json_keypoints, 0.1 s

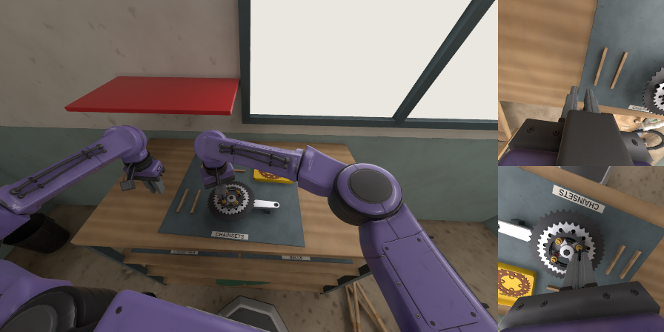R 435 185 118, 0 1 -100, -61 80 0, 4. L 398 406 123, 0 0 -100, 13 -99 0, 16. Base. Head 13 46. Camera 129 18 596, 68 15 -72, 22 -98 0
{"right": {"points": [435.3, 184.7, 237.7, 442.7, 175.9, 117.6, 428.0, 195.1, 117.8]}, "left": {"points": [398.3, 406.3, 243.1, 400.6, 388.8, 123.1, 395.9, 424.2, 123.2]}, "base": [0.0, 0.0, 0.000], "head": [0.220, 0.800]}

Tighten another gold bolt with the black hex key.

{"right": {"points": [435.0, 187.1, 233.5, 443.0, 180.5, 113.5, 427.5, 193.2, 113.5]}, "left": {"points": [398.4, 406.2, 242.9, 400.6, 388.7, 122.9, 395.8, 424.1, 123.0]}, "head": [0.218, 0.801]}
